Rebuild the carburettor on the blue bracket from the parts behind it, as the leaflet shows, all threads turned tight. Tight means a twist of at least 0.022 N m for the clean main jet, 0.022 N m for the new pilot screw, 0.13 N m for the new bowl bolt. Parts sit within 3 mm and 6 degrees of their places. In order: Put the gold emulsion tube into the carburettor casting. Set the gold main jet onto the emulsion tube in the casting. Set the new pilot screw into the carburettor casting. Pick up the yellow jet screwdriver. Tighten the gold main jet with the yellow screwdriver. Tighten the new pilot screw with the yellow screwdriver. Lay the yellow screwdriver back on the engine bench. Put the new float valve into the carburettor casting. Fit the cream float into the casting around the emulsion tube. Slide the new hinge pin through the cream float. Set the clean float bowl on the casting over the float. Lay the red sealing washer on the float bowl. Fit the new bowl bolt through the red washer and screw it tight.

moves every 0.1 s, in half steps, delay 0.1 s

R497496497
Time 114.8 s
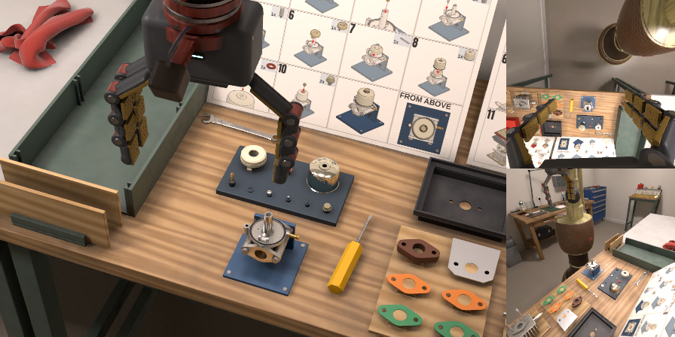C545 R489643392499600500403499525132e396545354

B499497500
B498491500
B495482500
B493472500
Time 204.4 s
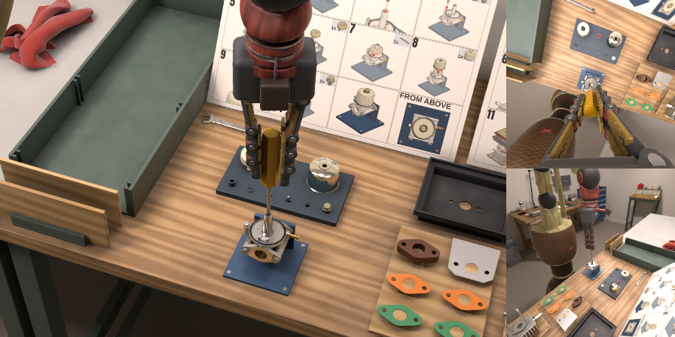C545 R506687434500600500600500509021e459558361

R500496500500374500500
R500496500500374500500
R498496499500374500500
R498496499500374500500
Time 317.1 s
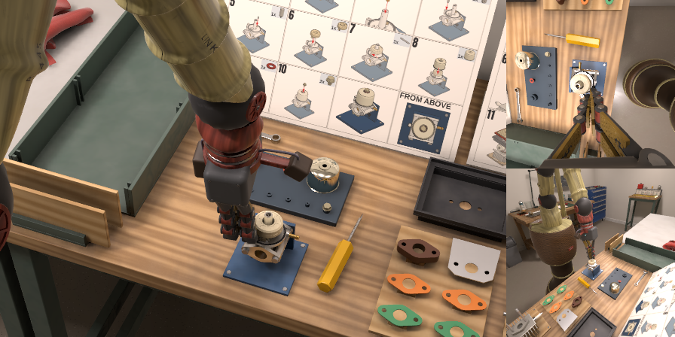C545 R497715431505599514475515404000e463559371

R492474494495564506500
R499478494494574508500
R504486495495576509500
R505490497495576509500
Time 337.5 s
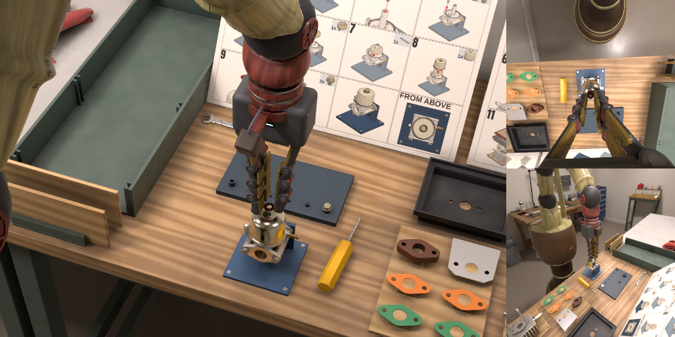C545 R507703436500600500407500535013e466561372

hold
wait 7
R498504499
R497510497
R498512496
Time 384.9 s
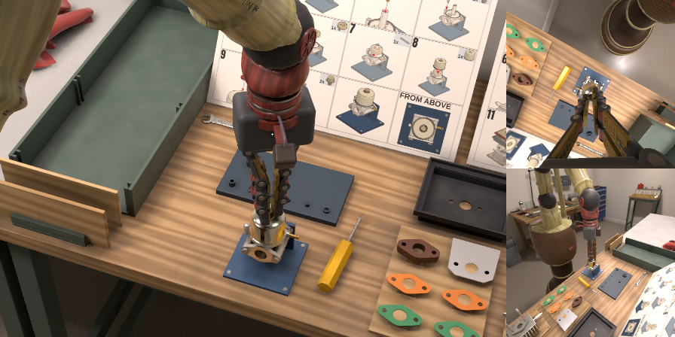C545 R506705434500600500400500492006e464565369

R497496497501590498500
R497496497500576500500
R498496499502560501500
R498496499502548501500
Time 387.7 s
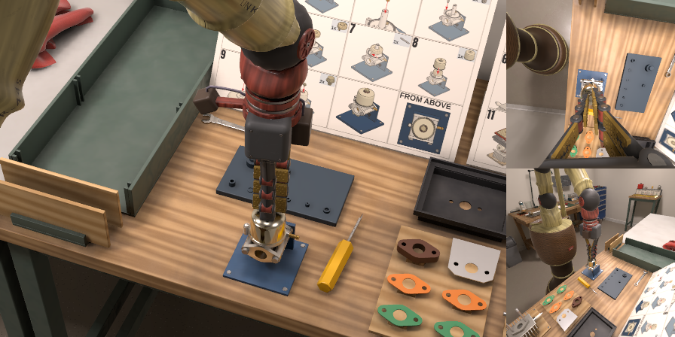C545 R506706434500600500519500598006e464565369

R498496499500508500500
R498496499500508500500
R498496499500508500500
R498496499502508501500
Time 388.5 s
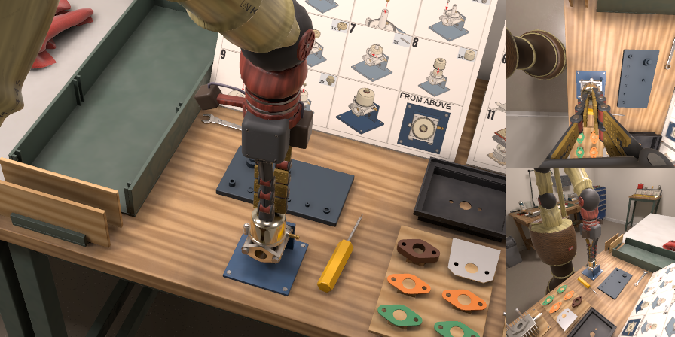C545 R506706434500600500529500596006e464565369

R498496499500508500500
R498496499500508500500
R498496499500508500500
R498496499500498500500
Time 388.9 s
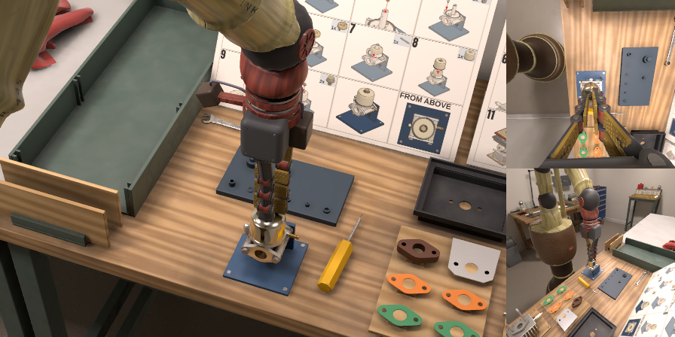C545 R506706434500600500533500594006e464565369

hold
hold
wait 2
R498496499500506500500
R498496499500512500500
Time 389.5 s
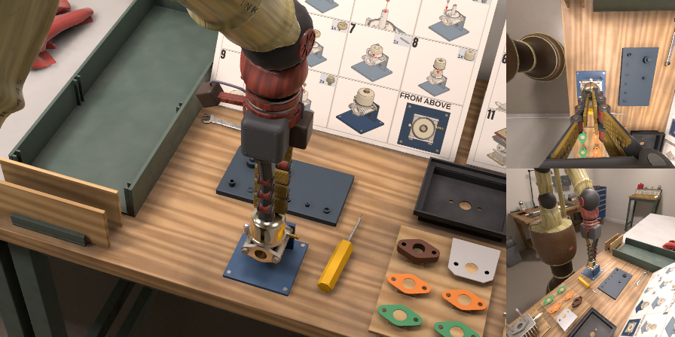C545 R506706434500600500532500595006e464565369

hold
hold
hold
R498496499500502500512
hold
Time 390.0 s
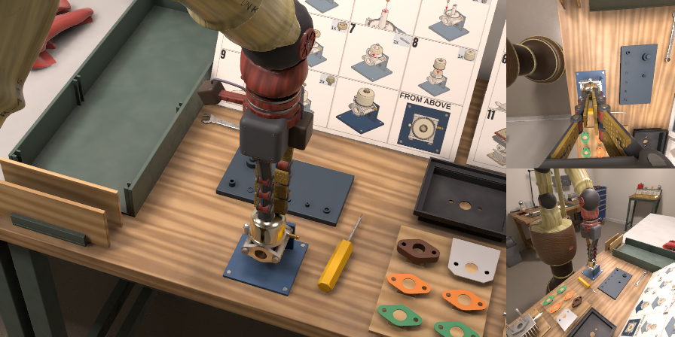C545 R506706434500600499537501593006e464565369

hold
hold
hold
hold
hold
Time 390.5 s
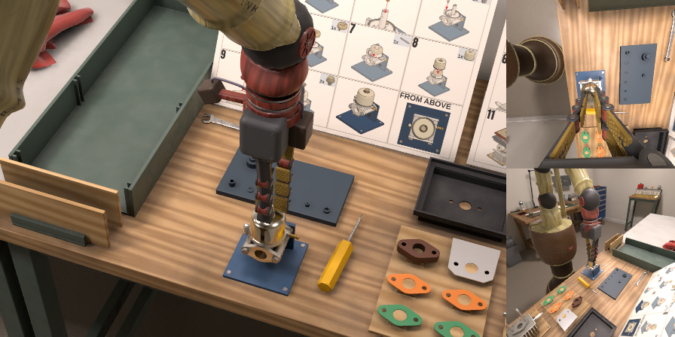C545 R506705434500600499537501593018e464565369

hold
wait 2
R498474496
R497448495501500498540
R496428492501500498540
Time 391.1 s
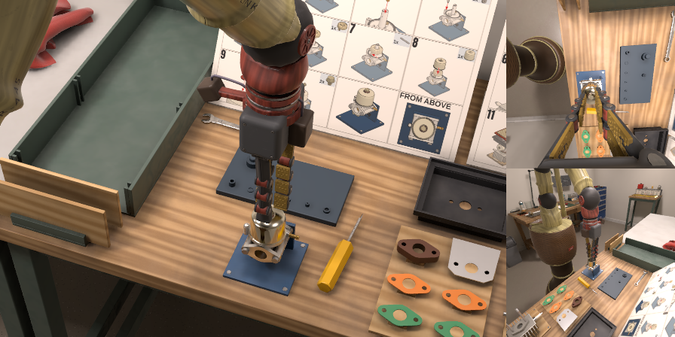C545 R506703434500600499537501593018e463565368

R493428484500500500540
R494428482500500500540
R492432481499500502538
R494438482
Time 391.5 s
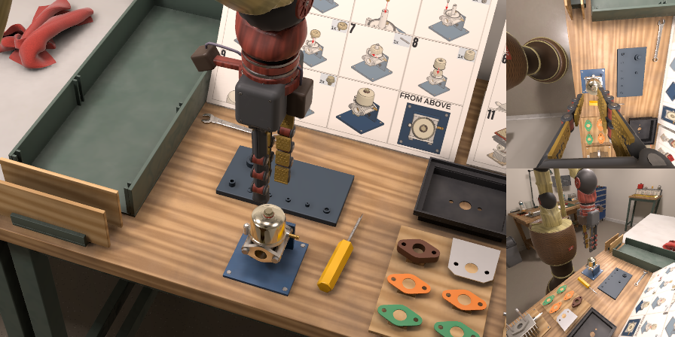C545 R505689431500600500537500593034e458559361

R493446484
R494460485
R496470489
R498484493
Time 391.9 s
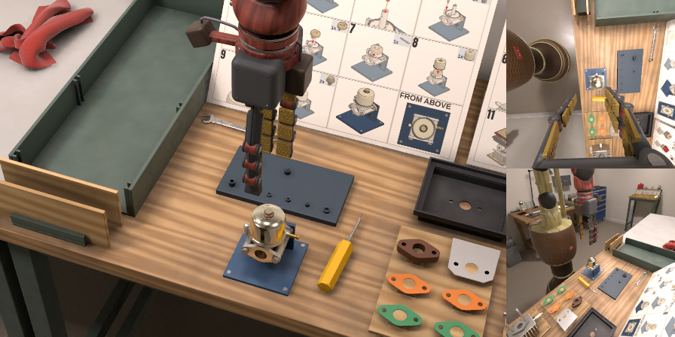C545 R504679428500600500537500593060e455555354

R498492499
hold
hold
hold
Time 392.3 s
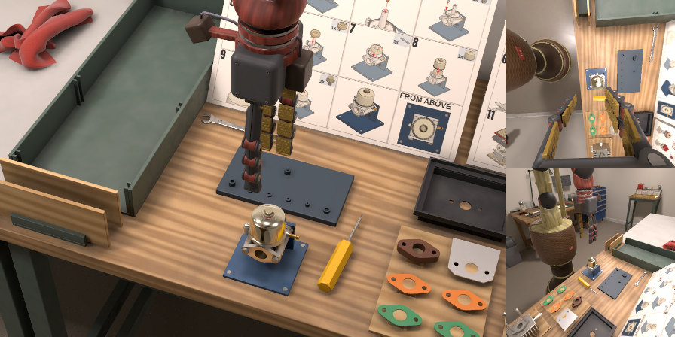C545 R504678428500600499537501593060e454554354

R500496497
hold
hold
hold
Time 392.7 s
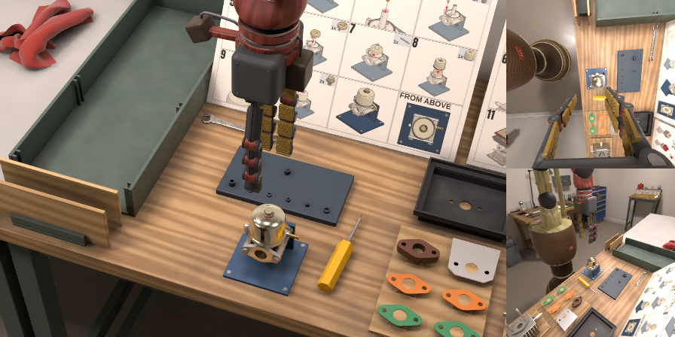C545 R504678428500600499537501593060e454554354

hold
hold
hold
hold
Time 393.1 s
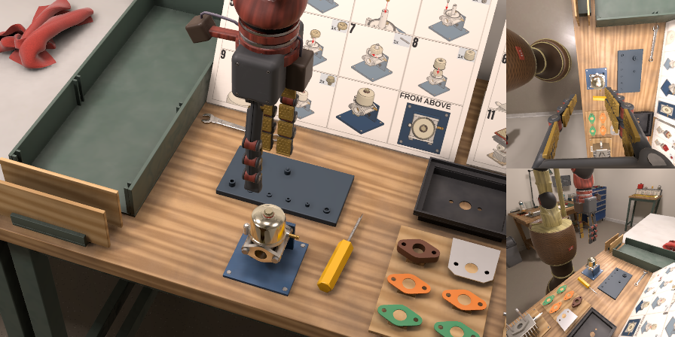C545 R504678428500600499537501593060e454554354

done
